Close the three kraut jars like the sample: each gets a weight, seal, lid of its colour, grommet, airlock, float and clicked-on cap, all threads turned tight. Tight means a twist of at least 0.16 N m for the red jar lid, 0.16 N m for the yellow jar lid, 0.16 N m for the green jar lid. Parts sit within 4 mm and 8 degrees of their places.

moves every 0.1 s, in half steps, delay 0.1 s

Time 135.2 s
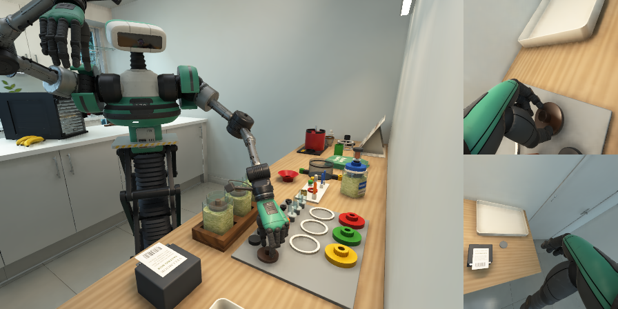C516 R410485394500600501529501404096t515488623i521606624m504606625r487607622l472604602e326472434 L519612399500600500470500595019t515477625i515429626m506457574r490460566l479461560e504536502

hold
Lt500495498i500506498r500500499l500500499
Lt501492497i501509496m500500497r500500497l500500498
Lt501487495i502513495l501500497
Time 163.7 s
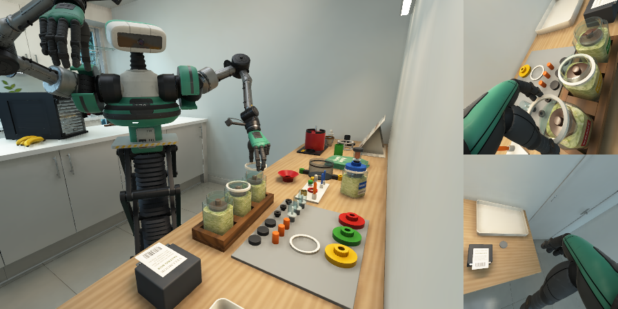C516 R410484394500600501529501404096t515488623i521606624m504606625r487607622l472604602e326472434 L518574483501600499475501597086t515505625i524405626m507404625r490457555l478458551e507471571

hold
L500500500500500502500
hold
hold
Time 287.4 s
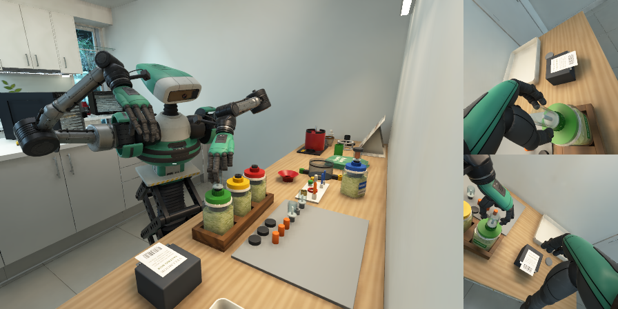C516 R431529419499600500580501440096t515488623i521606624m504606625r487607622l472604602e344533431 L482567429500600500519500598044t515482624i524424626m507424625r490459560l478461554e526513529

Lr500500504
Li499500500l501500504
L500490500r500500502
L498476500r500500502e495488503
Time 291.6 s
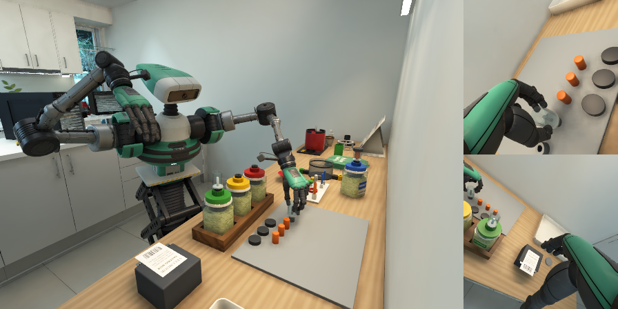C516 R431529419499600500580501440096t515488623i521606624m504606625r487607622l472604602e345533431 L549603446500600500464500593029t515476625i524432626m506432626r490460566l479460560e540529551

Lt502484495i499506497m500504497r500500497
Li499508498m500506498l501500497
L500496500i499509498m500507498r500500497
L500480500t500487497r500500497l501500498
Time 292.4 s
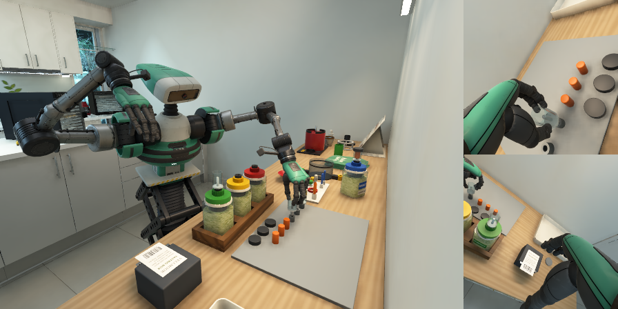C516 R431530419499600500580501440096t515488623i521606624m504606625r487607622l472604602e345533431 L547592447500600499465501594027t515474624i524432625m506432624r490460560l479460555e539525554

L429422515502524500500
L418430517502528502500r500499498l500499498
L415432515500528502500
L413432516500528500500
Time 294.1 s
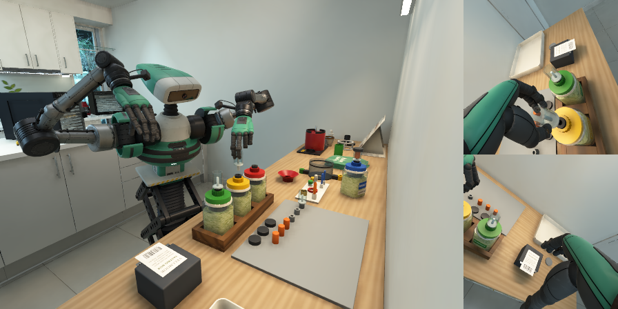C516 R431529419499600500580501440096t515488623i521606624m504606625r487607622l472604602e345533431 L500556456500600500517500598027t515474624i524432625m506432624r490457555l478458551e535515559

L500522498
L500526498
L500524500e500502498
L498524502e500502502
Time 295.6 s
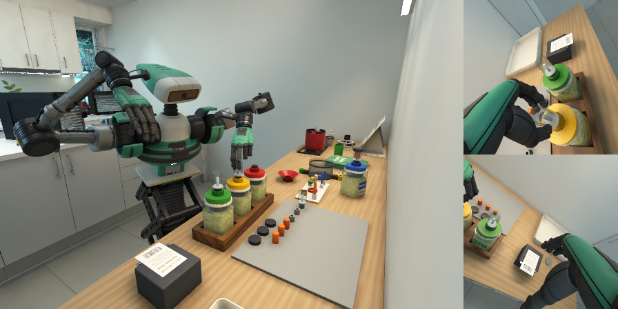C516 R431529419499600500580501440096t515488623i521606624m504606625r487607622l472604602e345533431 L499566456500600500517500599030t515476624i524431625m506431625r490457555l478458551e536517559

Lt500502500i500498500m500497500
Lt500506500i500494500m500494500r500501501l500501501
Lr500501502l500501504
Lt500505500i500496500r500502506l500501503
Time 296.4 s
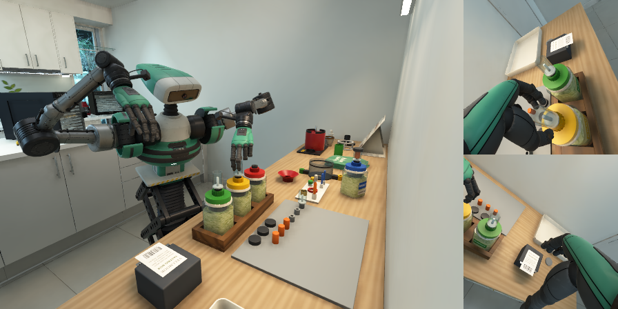C516 R431529419499600500580501440096t515488623i521606624m504606625r487607622l472604602e345533431 L499565456500600500517500599044t515483624i524424625m506423625r490459564l478461558e536517559

L513438505500498500500r500500502
L530430508500494500500r500500501
L561466516500486500500l500500501e500500529
L588516521500478500500e506518540
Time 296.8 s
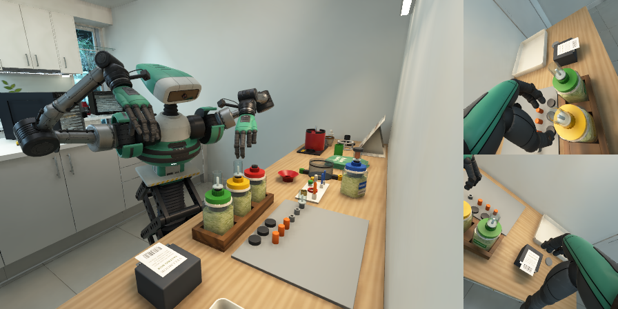C516 R431529419499600500580501440096t515488623i521606624m504606625r487607622l472604602e345533431 L506554458500600500512500599049t514485624i524421625m506422625r490460566l478461559e536515563

L599548522500478500500e509530543
L597560523500480500500
L594564521500480500500
L592564522500478500500
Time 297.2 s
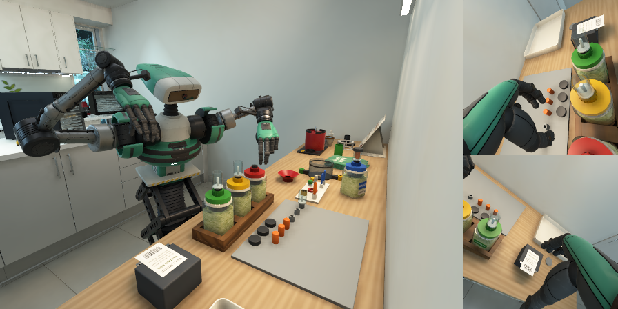C516 R431529419499600500580501440096t515488623i521606624m504606625r487607622l472604602e345533431 L527566462499600500496500600049t514485624i524421625m506422625r490460566l478461560e538523571

L591562524502478498500
L590562522502478498500
L590564522500478498500e502524518
L590564522500478500500e501518514
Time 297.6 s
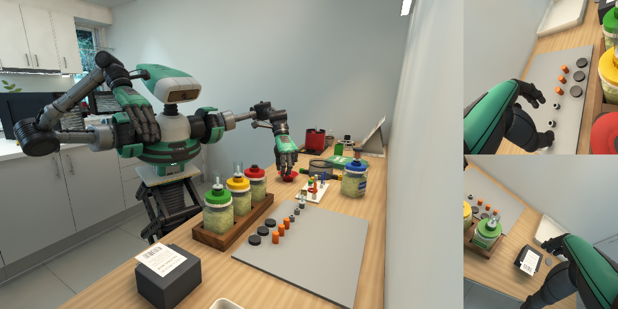C516 R431529419499600500580501440096t515488623i521606624m504606625r487607622l472604602e345533431 L547580467500600500480500598049t514485624i524421625m506422625r490460566l478461560e539530576

L588558521500480500500
L577552519500482498500
L558540515500486498500
L537524509500492498500
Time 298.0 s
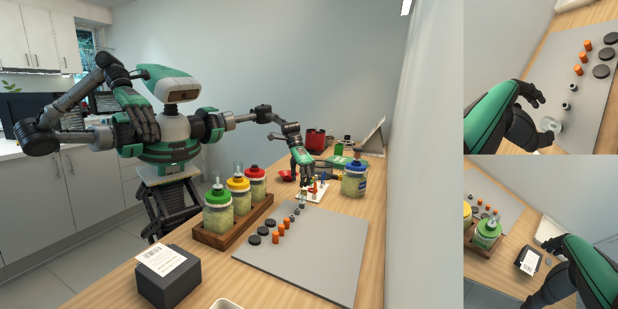C516 R431529419499600500580501440096t515488623i521606624m504606625r487607622l472604602e345533431 L563591471500600500467500594049t514485624i524421625m506422625r490460566l478461560e539533577

L517510505500496500500
hold
L500500500
hold
L500502500
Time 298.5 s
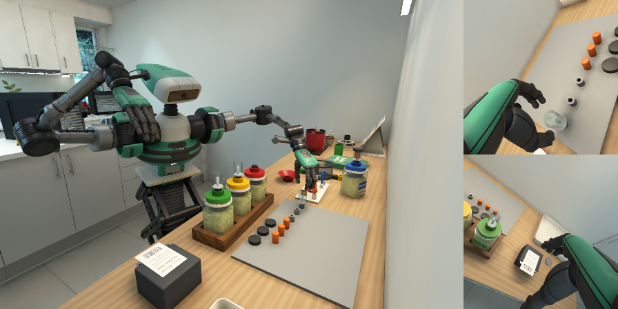C516 R431529419499600500580501440096t515488623i521606624m504606625r487607622l472604602e345533431 L566592471499600500466500594049t514485624i524421625m506422625r490460566l478461560e539534577

L500512500
L500526498500500498500
L500534500
L498536500
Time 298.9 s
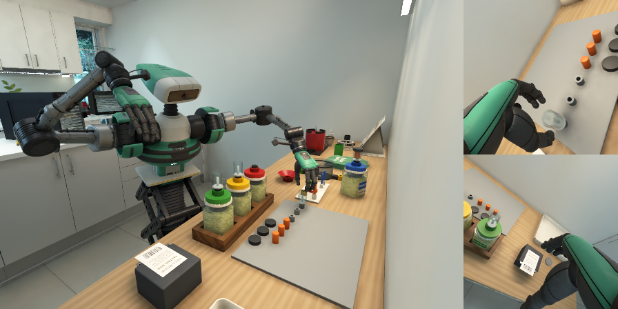C516 R431529419499600500580501440096t515488623i521606624m504606625r487607622l472604602e345533431 L566596471500600500465500594049t514485624i524421625m506422625r490460566l478461560e539535576

L500532500
L498526500
L500514500
hold
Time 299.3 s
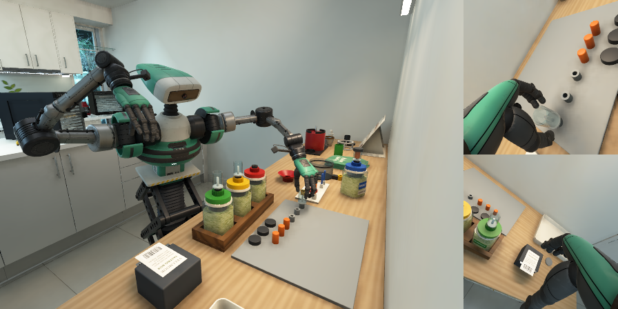C516 R431529419499600500580501440096t515488623i521606624m504606625r487607622l472604602e345533431 L565603471500600500466500594049t514485624i524421625m506422625r490460566l478461560e540536576

hold
Lt501497500i500503500m500502500
Lt501491500i500508500m500507500
Lt500488500i500512500m500511500
Lt500489500i500511500m500511500
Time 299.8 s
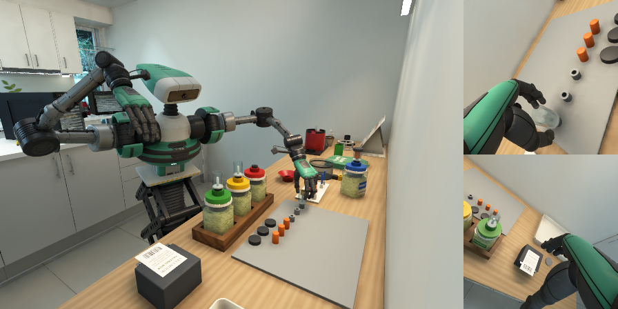C516 R431529419499600500580501440096t515488623i521606624m504606625r487607622l472604602e345533431 L566603471500600500466500594039t515480624i524426625m506426625r490460566l478461560e540536575

Lt500499500i499501500m501500500
Lt501494498i499502499m500501499r500500498l501500498
Lt501487496i499505498m500504498r500500497
Lt501485496i499507498m500507498l501499497
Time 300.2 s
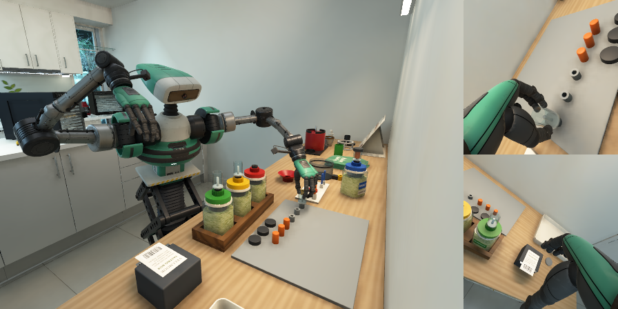C516 R431529419499600500580501440096t515488623i521606624m504606625r487607622l472604602e345533431 L566603471500600500466500594029t515475624i524431625m506431625r490460565l479461559e540536575

L498496500t501486497i499509498m500507498r500500497
L498480500m500507498r500500497l501500497e500490500
L498460500l500500498e499484504
L492436502r500500497l500500498
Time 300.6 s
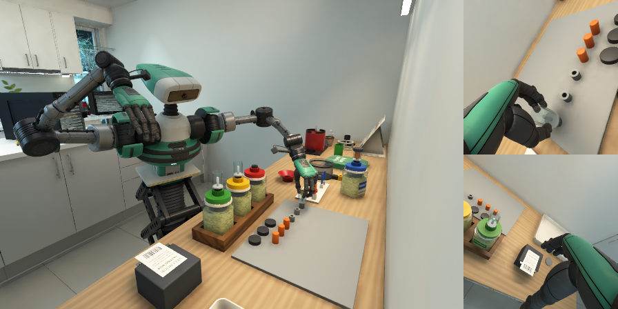C516 R431530419499600500580501440096t515488623i521606624m504606625r487607622l472604602e345533431 L566601471500600500465500594027t515473624i524432625m506432624r490460562l479460556e540536576

L481418506500504500500l500500498
L457414511500510500500
L432422516500516502500r500499498l500499498
L421430521500518502500
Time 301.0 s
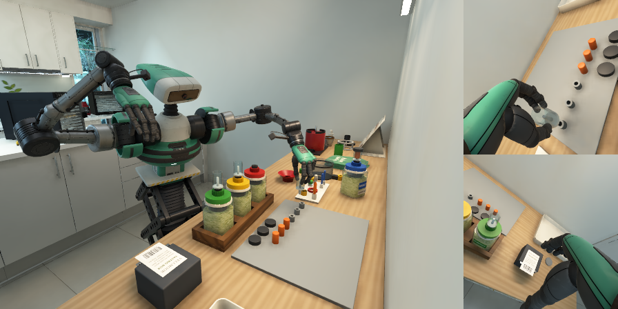C516 R431529419499600500580501440096t515488623i521606624m504606625r487607622l472604602e345533431 L559584473501600499470501595027t515474624i524432625m506432624r490460559l479460553e538533581

L417432521502518500500
L417432521502518500500r500499498l500499499
L416432519500520502500e491486516
L416432519500518502500
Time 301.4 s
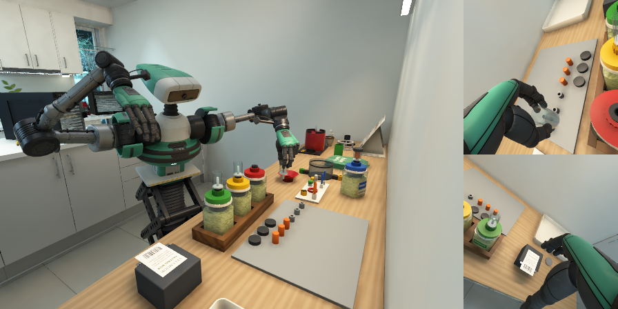C516 R431529419499600500580501440096t515488623i521606624m504606625r487607622l472604602e345533431 L542569477501600500483500599027t515474624i524432625m506432624r490459557l478459552e536532586

L416434519500516502500r500498499
L420446519500518502500
L426460517502518502500
L444484514502514502500
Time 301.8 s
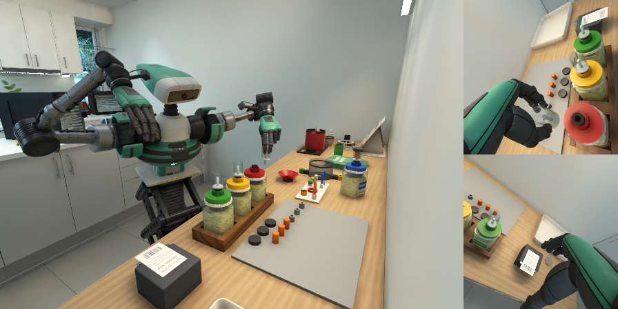C516 R431529419499600500580501440096t515488623i521606624m504606625r487607622l472604602e345533431 L524556482501600499496501600027t515474624i524432625m506432624r490457556l478458551e535529587

L463504510500508502500
L482508504
L496504501
L500500500
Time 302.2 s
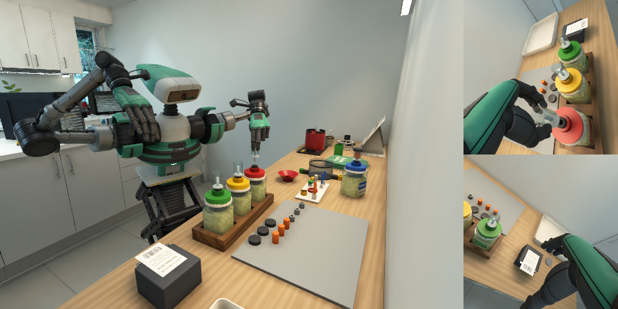C516 R431529419499600500580501440096t515488623i521606624m504606625r487607622l472604602e345533431 L518556483500600500501500600027t515474624i524432625m506432624r490457556l478458551e535530588

hold
L500500500
L500510500
L498520500
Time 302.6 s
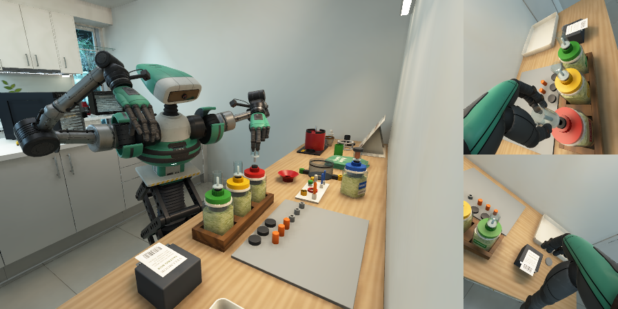C516 R431529419499600500580501440096t515488623i521606624m504606625r487607622l472604602e345533431 L518557483500600500501500600027t515474624i524432625m506432624r490457556l478458551e535530588

L498524500
L500524500t500486496l500500499
L500524500
L500522500
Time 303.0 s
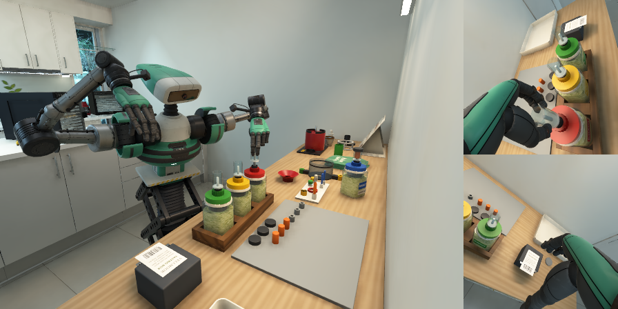C516 R431529419499600500580501440096t515488623i521606624m504606625r487607622l472604602e345533431 L518562483500600500501500600027t515474624i524432625m506432624r490457556l478458551e535532589

L500520500
L500518500
L500510500
hold
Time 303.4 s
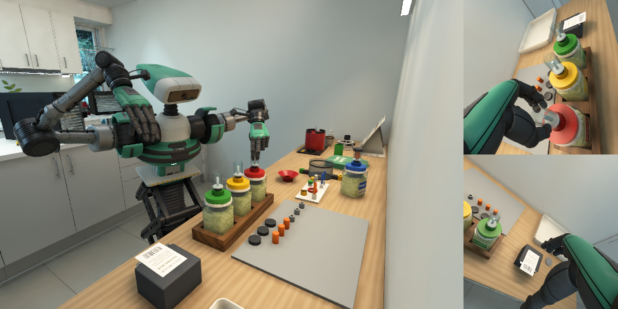C516 R431529419499600500580501440096t515488623i521606624m504606625r487607622l472604602e345533431 L518566483500600500501500600027t514474624i524432625m506432624r490457555l478458551e535533589

hold
Lt500493498i500504499m500503499
Lt501500500i500501500m500501500
Lt500501500i500499500m500499500
Lt500501500i500498500m500498500
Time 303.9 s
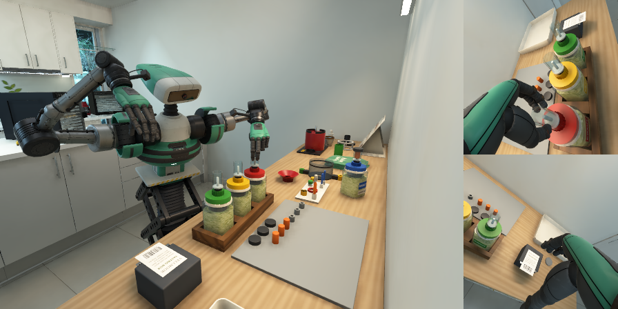C516 R431529419499600500580501440096t515488623i521606624m504606625r487607622l472604602e345533431 L518566483500600500501500600029t515475624i524432625m506432625r490457555l478458551e535533589

Lt500501500i500497500m500497500
Lt500502500i500497500m500497500
Lt500506500i500494500m500494500r500502504l501501503
hold
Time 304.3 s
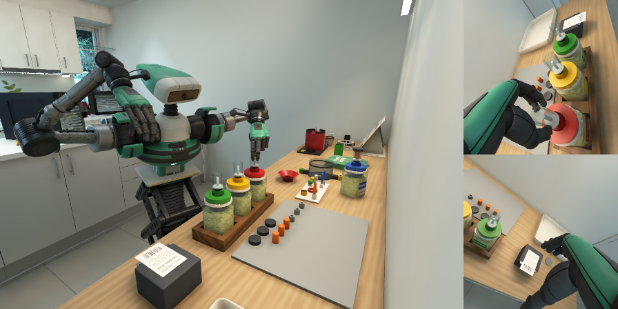C516 R431529419499600500580501440096t515488623i521606624m504606625r487607622l472604602e345533431 L518566483500600500501500600036t515478624i524427625m506427625r490457556l478459551e535533589

Lt500505500r500502507l501502506
Lm500499501r500500504l500501503
L500490500r500500504
L500472500l500500502
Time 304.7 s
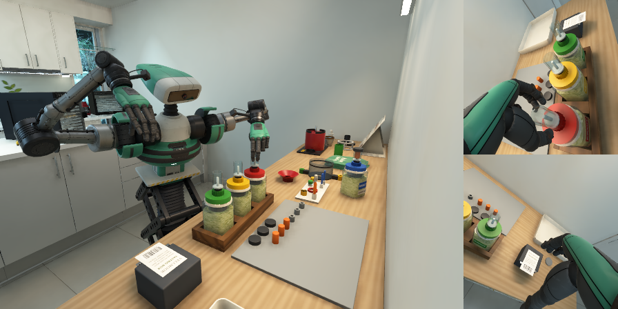C516 R431529419499600500580501440096t515488623i521606624m504606625r487607622l472604602e345533431 L518565483500600500501500600044t514483624i524424625m506424625r490459563l478461556e535533589

L501450496t501495501i500504501m500505500r500501503l501500504e500476488
L507428484e499458478
L519444461500494498500t501500500i499500500m500501500
L535486432500488500500t500494499i499503499m500503499l500500499
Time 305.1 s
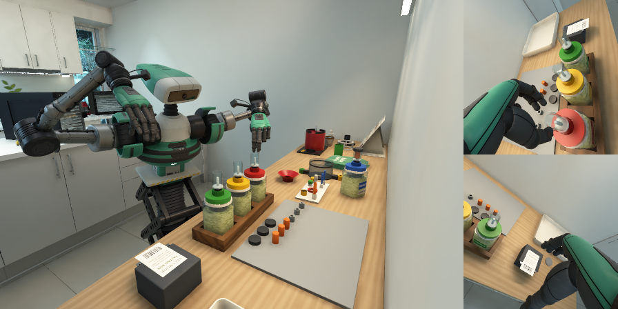C516 R431529420499600500580501440096t515488623i521606624m504606625r487607622l472604602e345533431 L520553479500600500499500600037t515479625i524427626m506428625r490460566l479461560e535526584

L542532418500486500500t500499500i500502500m500501500l500501500
L541562420500486500500i500502500
L534578430500486498500l500500501
L532584436498486498500e507498445
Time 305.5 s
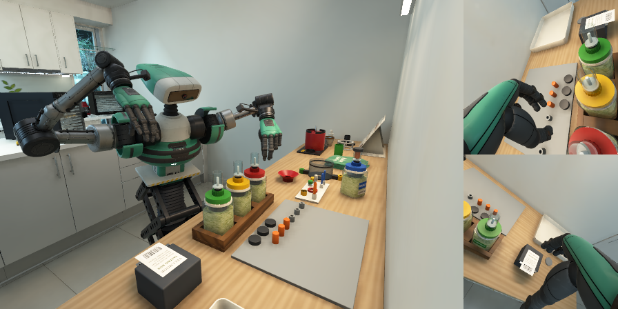C516 R431530419499600500580501440096t515488623i521606624m504606625r487607622l472604602e345533431 L528564462500600501489499599034t515478624i524429625m506429625r490460566l479461560e538522570

L532586438498486498500e505500446
L533586440498486498500e504504438
L532590438498486500500
L532588438498486500500
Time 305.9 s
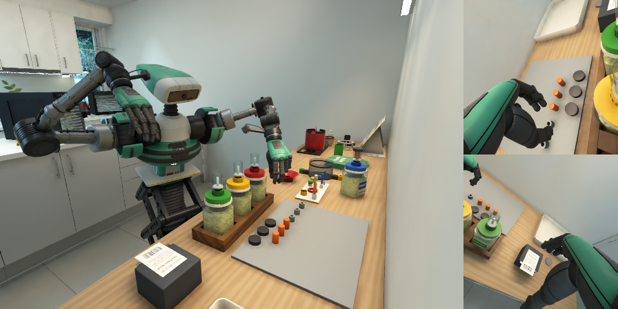C516 R431529419499600500580501440096t515488623i521606624m504606625r487607622l472604602e345533431 L534583449500600501479499598034t515478625i523429625m506429625r490460566l479461560e538523557

L531586441500486498500
L529578445500488498500
L523564454498490498500e493518444
L516546468498492498500
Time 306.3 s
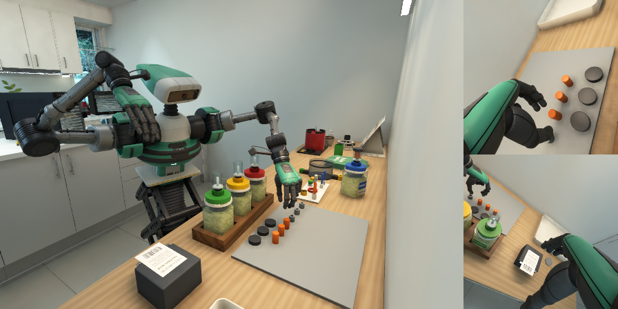C516 R431529419499600500580501440096t515488623i521606624m504606625r487607622l472604602e345533431 L540599437500600501471499596034t515478625i523429625m506429625r490460566l479461560e538528543

L509524484
L503512495
hold
hold
